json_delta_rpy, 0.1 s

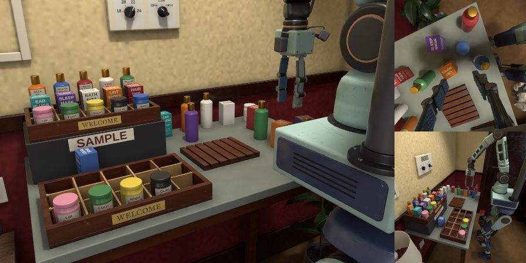R 364 -125 969, 0 0 -100, -99 15 0, 62. Base. Camera -311 536 1192, 83 -45 -33, -48 -88 -2

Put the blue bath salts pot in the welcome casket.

{"arm": {"position": {"x": -10.1, "y": -16.7, "z": -2.4}, "rotation": {"roll": 0.0, "pitch": 0.0, "yaw": -4.9}}}
